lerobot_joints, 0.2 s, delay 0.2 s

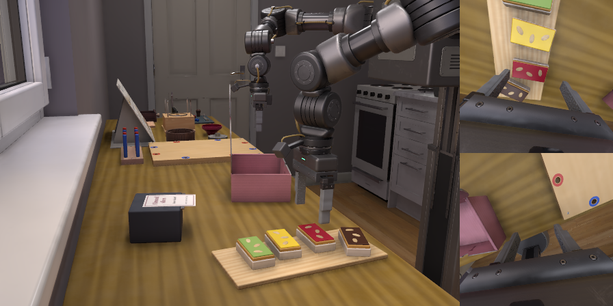R joints 94 38 -111 111 -71 -4 -13, 478 -269 945, 0 0 -100, -10 -99 0, 70. L joints 88 50 -115 102 -64 -7 -30, 477 373 884, 1 0 -100, 16 -99 0, 103. Torso joints 812. Camera 741 1196 1206, -11 -97 -23, -99 11 0
{"right_j1.pos": 93.8, "right_j2.pos": 38.0, "right_j3.pos": -111.3, "right_j4.pos": 110.5, "right_j5.pos": -71.0, "right_j6.pos": -4.0, "right_j7.pos": -12.8, "right_grip.pos": 63, "left_j1.pos": 87.6, "left_j2.pos": 49.7, "left_j3.pos": -114.8, "left_j4.pos": 102.2, "left_j5.pos": -63.7, "left_j6.pos": -7.4, "left_j7.pos": -29.8, "left_grip.pos": 93, "t1.pos": 812.4}

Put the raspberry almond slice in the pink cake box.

{"right_j1.pos": 93.8, "right_j2.pos": 38.0, "right_j3.pos": -111.3, "right_j4.pos": 110.5, "right_j5.pos": -71.1, "right_j6.pos": -4.0, "right_j7.pos": -12.7, "right_grip.pos": 63, "left_j1.pos": 87.2, "left_j2.pos": 51.8, "left_j3.pos": -115.1, "left_j4.pos": 101.7, "left_j5.pos": -63.3, "left_j6.pos": -7.1, "left_j7.pos": -31.4, "left_grip.pos": 93, "t1.pos": 812.5}
